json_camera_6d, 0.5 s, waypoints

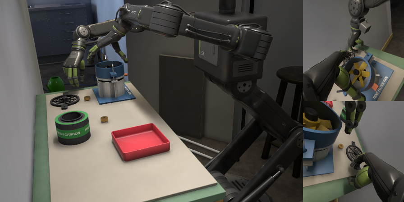R -324 -84 1389, 6 93 35, -30 35 -89, 34, tips 15 22 124, 24 71 125, 6 71 125, -10 40 66, -21 39 59. L -177 -160 1295, 4 92 38, 99 1 -13, 96, tips 15 27 114, 21 -120 115, 4 -121 116, -12 -121 112, -29 -117 92. Base. Camera 486, -4 -92 -38
{"right": {"position": [-0.324, -0.084, 1.389], "rotation": [0.953, 0.054, -0.299, -0.298, 0.351, -0.888], "gripper": 0.034, "thumb": [0.015, 0.022, 0.124], "index": [0.024, 0.071, 0.125], "middle": [0.006, 0.071, 0.125], "ring": [-0.010, 0.040, 0.066], "little": [-0.021, 0.039, 0.059]}, "left": {"position": [-0.177, -0.160, 1.295], "rotation": [0.123, -0.382, 0.916, 0.991, 0.007, -0.131], "gripper": 0.096, "thumb": [0.015, 0.027, 0.114], "index": [0.021, -0.120, 0.115], "middle": [0.004, -0.121, 0.116], "ring": [-0.012, -0.121, 0.112], "little": [-0.029, -0.117, 0.092]}, "base": [0.000, 0.000, 0.000]}

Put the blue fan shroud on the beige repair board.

{"right": {"position": [-0.324, -0.084, 1.389], "rotation": [0.953, 0.054, -0.299, -0.298, 0.351, -0.888], "gripper": 0.034, "thumb": [0.015, 0.022, 0.124], "index": [0.024, 0.072, 0.125], "middle": [0.007, 0.072, 0.125], "ring": [-0.010, 0.041, 0.065], "little": [-0.021, 0.039, 0.059]}, "left": {"position": [-0.176, -0.149, 1.299], "rotation": [0.124, -0.381, 0.916, 0.991, 0.007, -0.131], "gripper": 0.096, "thumb": [0.015, 0.022, 0.118], "index": [0.021, -0.107, 0.123], "middle": [0.004, -0.109, 0.124], "ring": [-0.012, -0.113, 0.118], "little": [-0.028, -0.109, 0.099]}, "base": [0.000, 0.000, 0.000]}
